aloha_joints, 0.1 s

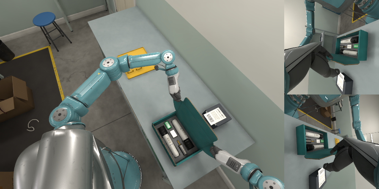R joints 86 32 -55 61 110 -88 -105, 605 -162 243, 40 31 -86, -56 83 3, 28, tips 15 17 125, 15 76 125, 6 44 74. L joints 98 36 -80 61 129 -78 -111, 606 161 244, 40 -31 -86, 56 83 -4, 27, tips 15 -18 124, 15 -76 125, 7 -43 74. Torso joints 281. Base. Camera 282 -81 939, 19 43 -88, 89 -46 -3
[1.704, 0.620, -1.402, 1.065, 2.257, -1.358, -1.932, 0.28, 0.015, -0.018, 0.124, 0.015, -0.076, 0.125, 0.007, -0.043, 0.074, 1.496, 0.553, -0.955, 1.073, 1.915, -1.531, -1.829, 0.29, 0.015, 0.017, 0.125, 0.015, 0.076, 0.125, 0.006, 0.044, 0.074, 0.281, 0.000, 0.000, 0.000]

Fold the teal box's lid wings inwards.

[1.699, 0.624, -1.441, 1.083, 2.271, -1.319, -1.949, 0.28, 0.015, -0.018, 0.124, 0.015, -0.076, 0.125, 0.007, -0.043, 0.073, 1.472, 0.551, -0.958, 1.086, 1.907, -1.510, -1.834, 0.29, 0.015, 0.017, 0.125, 0.015, 0.077, 0.125, 0.006, 0.044, 0.075, 0.282, 0.000, 0.000, 0.000]
